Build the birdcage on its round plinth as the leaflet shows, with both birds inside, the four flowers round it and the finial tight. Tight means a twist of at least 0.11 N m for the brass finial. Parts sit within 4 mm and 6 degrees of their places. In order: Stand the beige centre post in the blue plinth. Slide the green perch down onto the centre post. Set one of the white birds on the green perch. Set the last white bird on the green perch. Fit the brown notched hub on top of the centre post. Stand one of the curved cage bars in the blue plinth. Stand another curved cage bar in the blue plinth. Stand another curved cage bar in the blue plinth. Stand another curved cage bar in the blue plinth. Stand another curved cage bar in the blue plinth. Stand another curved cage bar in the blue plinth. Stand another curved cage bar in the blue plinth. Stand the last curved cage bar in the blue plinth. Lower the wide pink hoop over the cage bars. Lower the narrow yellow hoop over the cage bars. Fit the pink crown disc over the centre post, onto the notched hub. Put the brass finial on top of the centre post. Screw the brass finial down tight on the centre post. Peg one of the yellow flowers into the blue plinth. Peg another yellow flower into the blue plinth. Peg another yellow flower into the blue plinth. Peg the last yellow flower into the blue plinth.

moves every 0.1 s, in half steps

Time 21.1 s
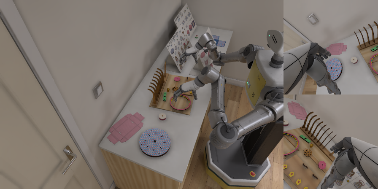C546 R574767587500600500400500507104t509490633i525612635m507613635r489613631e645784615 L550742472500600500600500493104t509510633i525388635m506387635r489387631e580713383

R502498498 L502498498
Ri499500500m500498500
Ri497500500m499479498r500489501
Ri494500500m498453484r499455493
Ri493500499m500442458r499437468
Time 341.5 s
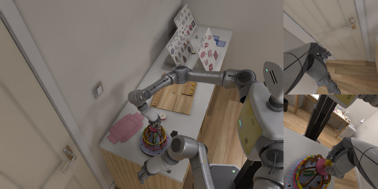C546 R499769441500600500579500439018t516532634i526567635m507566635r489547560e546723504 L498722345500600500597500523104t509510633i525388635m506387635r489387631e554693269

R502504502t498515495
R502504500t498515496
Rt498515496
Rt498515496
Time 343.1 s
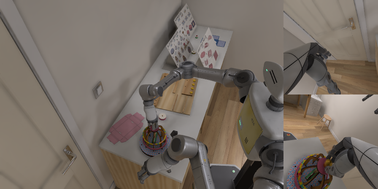C546 R499771442501600501505501400018t516532634i526567635m507566635r489547560e559728520 L498722345500600500597500523104t509510633i525388635m506387635r489387631e554693269

R502498500498610502500t498516495
R504500500498608502500t498516495i498489496
R506498498498608502500t498515495
R504498498500608502500t498515495
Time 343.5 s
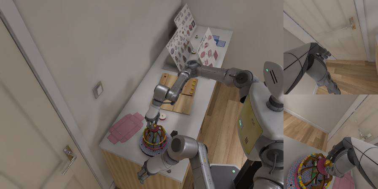C546 R499771442502600501430502429018t515532634i526567635m507566635r489547560e570733528 L498722345500600500597500523104t509510633i525388635m506387635r489387631e554693269

R504498498500610504500t498516495
R502498498500610504500t498516496
R502498498500602502500t498516495
R502498498502564502500t498516495
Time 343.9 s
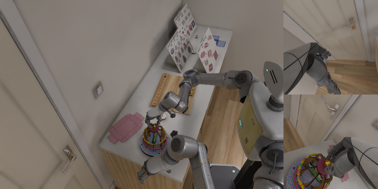C546 R499771442501600499400500497018t515532634i526567635m507565635r489547560e568746519 L498722345500600500597500523104t509510633i525388635m506387635r489387631e554693269

R502498498504524502500t498516495
Rt498516496i498489497
Rt498516496
Rt498512497i498492498m500497499
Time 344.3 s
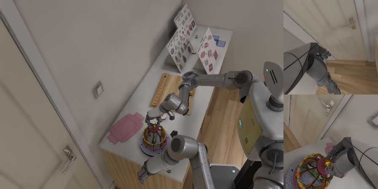C546 R499771442500600500400500502018t515532634i526567636m507566635r489547560e566747516 L498722345500600500597500523104t509510633i525388635m506387635r489387631e554693269

Rt499504499i499497499m500499500
Rt500499500i500500499m500500499
R504498502i500501500m500501500
Ri500501500
Rt500499500i500501500m500501500
Rt500497500i500503500m500503500
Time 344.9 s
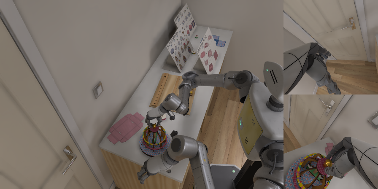C546 R499771442500600501400500502022t515530635i526569635m507567635r489547560e566747516 L498722345500600500597500523104t509510633i525388635m506387635r489387631e554693269

Rt499495500i500505500m500508500r500499503
Rt500497500m500506501r500499506
Rt500499500r500499506
R502498500500492500500t500501500i499501500m500501500r500499506
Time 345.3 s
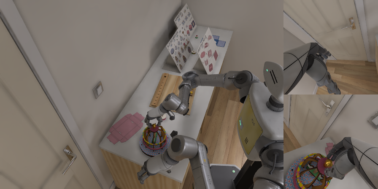C546 R499771442500600501400500501031t515526634i526574636m507574636r489545566e566747516 L498722345500600500597500523104t509510633i525388635m506387635r489387631e554693269

R502500500500454500500r500498505
R502500500498412500500
R504498504498394500500r500499502
R502496504498392500500
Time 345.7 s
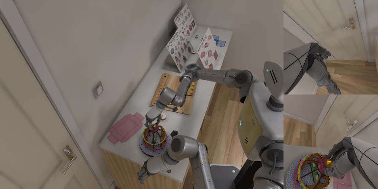C546 R499772442500600502420501440031t515527635i525574636m507574635r489543571e570739526 L498722345500600500597500523104t509510633i525388635m506387635r489387631e554693269

R502496502496390498500
R500496500496390498500e472444500
R500494500496392498500
R502494498498392498500
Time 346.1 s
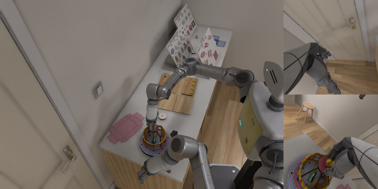C546 R499772442500600501490501401031t515527635i525574636m507574635r489543571e565726527 L498722345500600500597500523104t509510633i525388635m506387635r489387631e554693269

R502494498498390498500
R502494498498390498500
R504496496500390498500
R504496496502390498500
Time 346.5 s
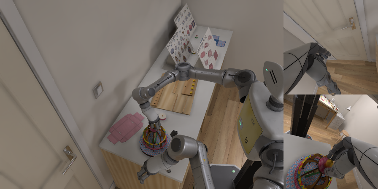C546 R499772442499600499567500426031t515527635i525574636m507574635r489543571e551723512 L498722345500600500597500523104t509510633i525388635m506387635r489387631e554693269

R504496498502390498500e432456409
R504496498502390500500e437418419
R502496498502390500500e447404422
R502496500502398500500e458410425
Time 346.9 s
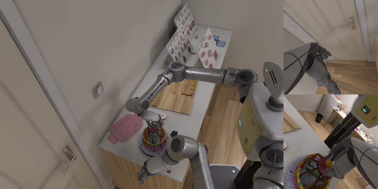C546 R499772442499600499600501499031t515527635i525574636m507574635r489543571e539709496 L498723345500600500597500523104t509510633i525388635m506387635r489387631e554693269

R502494502504438498500e478444452
R504496502504478500500
hold
R502498504500500500500t501503500i500498500m500499500
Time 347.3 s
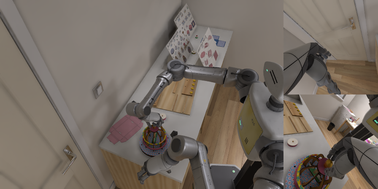C546 R499771442500600500599500517031t515527635i525574636m507574635r489543571e536702491 L498722345500600500597500523104t509510633i525388635m506387635r489387631e554693269

Rt501506500i500495500m500495500
Rt501506500i500495500
Rt501505500i500495500m500495500
Rt500501500i500494500m500495500
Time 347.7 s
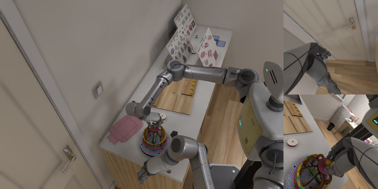C546 R499771442500600500599500517021t515532635i525569636m507570636r489543571e536702490 L498722345500600500597500523104t509510633i525388635m506387635r489387631e554693269

Rt500504499i500498500m500499500
Rt501511497i500496498m500497498r500500498
Rt502519494i499495497m500495497r500500497
R504500502500508500500t502519494i499492497m499493497r500500497e498492494
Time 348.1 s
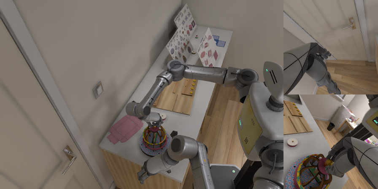C546 R499771442500600500599500516018t516534634i526569635m507569635r489544569e536702490 L498722345500600500597500523104t509510633i525388635m506387635r489387631e554693269

R504498502500546500500t502517495i498491498m499492497r500500497e503476512
R502498502500586502500t501516495r500500497
R502498504498606500500t501516495r500500497
R502498506498610500500t501516495i499491497r500500497
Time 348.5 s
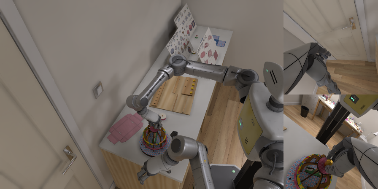C546 R499771442500600501589501454018t516534634i525568636m506569635r489544565e539699499 L498722345500600500597500523104t509510633i525388635m506387635r489387631e554693269

R502498504498610500500t501516495r500501497e545496581
R502498502498610500500t501516495r500501497
R502498502498610502500t501516495e557476580
R504498502498608502500t501516495r500501498
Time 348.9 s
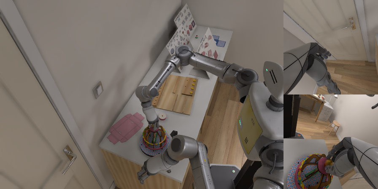C546 R499771442500600502525502403018t516534634i526568635m506568635r489545562e550695516 L498722345500600500597500523104t509510633i525388635m506387635r489387631e554693269

R504498502496594502500t501516495e546454548
R502498502496580502500t501517495r499502499
R500498502498574502500t501517495
R504498500498568502500t501517495e519470514
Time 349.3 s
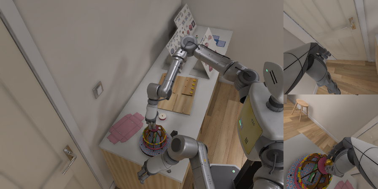C546 R498771442501600501465502406018t516534634i526568635m506568635r489547560e558684524 L498722345500600500597500523104t509510633i525388635m506387635r489387631e554693269

R508498497498562502500t501517495e522522526
R508500497498558502500t501517495e527574538
R506500498498568502500t501517495e525616534
R502498502500590502500t501517495
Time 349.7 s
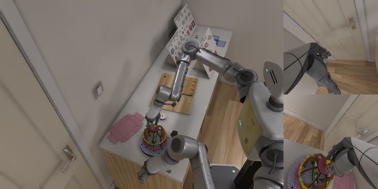C546 R499771442502600501424502435018t516534634i526568635m506568635r488547560e564696530 L498722345500600500597500523104t509510633i525388635m506387635r489387631e554693269

R500498502500606504500t501517495
R500498498500610504500t501517495
R502498496500590504500t500509498i499495499m500496499
R502498496502546502500t500501500i500499500m500499500
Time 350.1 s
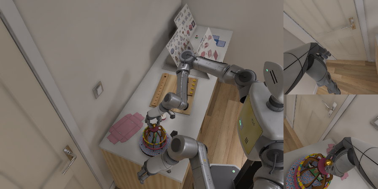C546 R499771442500600499400500500019t516534634i526568635m506569635r488547560e560711526 L498723345500600500597500523104t509510633i525388635m506387635r489387631e554693269

Rt500499500i500501500m500501500
hold
Rt500500499i500501500m500501500
Rt500499500i500501500m500501500
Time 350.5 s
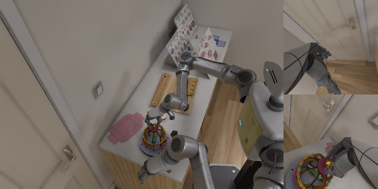C546 R499771442501600500400501502022t515532634i526570636m506570635r488547560e558712524 L498722345500600500597500523104t509510633i525388635m506387635r489387631e554693269

Rt499496500i500505500m500505500
Rt499494500i499505500m500505500r500498505
Rt499496500i499503500r500499506
Rm501500500r500499506
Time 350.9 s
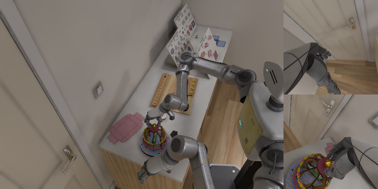C546 R499771442501600500400501502032t515527634i526574636m506575635r489545564e558712524 L498722345500600500597500523104t509510633i525388635m506387635r489387631e554693269

R502498502500480500500r501499505
R502500500500436500500m500499500r501498504
R504500502500404500500r500499504
R504498504498394500500e524432528
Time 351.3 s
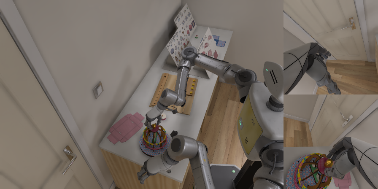C546 R499772442501600502413502451031t515527634i525574636m507574635r489544571e563707530 L498722345500600500597500523104t509510633i525388635m506387635r489387631e554693269

R502496502496400500500r500500501
R500494502496416500500e489414489
R498494502498428500500
R498494502498432500500e474462472
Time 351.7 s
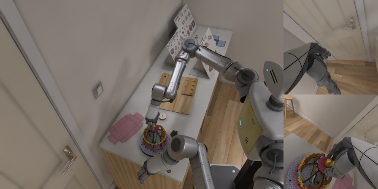C546 R499772442500600501458501409031t515527634i525574636m506574635r489544571e562690528 L498722345500600500597500523104t509510633i525388635m506387635r489387631e554693269

R500496500500428500500e474526478
R504496498500420498500
R504498500500412498500
R504496498498402498500
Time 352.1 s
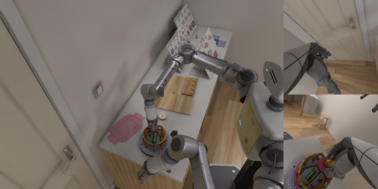C546 R499772442499600501510501400031t515527634i525574636m506574635r489544571e556697523 L498722345500600500597500523104t509510633i525388635m506387635r489387631e554693269

R504496496500394498500
R504496496502390498500e432530407
R504498498502390498500e434514399
R504498498502390498500e444498402
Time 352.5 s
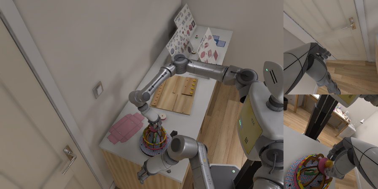C546 R499772442499600499585500448031t515527634i525574636m506574635r489544571e544703507 L498723345500600500597500523104t509510633i525388635m506387635r489387631e554693269

R502498500502390500500
R502496500504390500500e459482411 Le496502504
R504498500504412500500e468462428
R502496500504454500500
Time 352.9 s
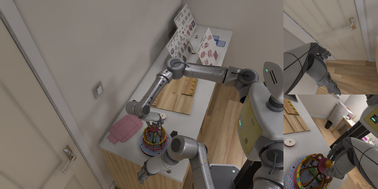C546 R499771442500600499599500515031t515527634i525574636m506574635r489544571e536698491 L498722345500600500597500523104t509510633i525388635m506387635r489387631e554692269

hold
hold
Rt501504500i500496500m500497500
Rt501506500i500495500m500495500
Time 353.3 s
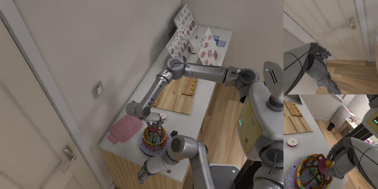C546 R499771442500600500599500517027t515529634i525572636m506572635r489544571e535698489 L498722345500600500597500523104t509510633i525388635m506387635r489387631e554692269

Rt501506500i500495500
Rt501505500i500494500m500495500
Rt500500499i500494500m500495500
Rt500503499i500498499m500499499
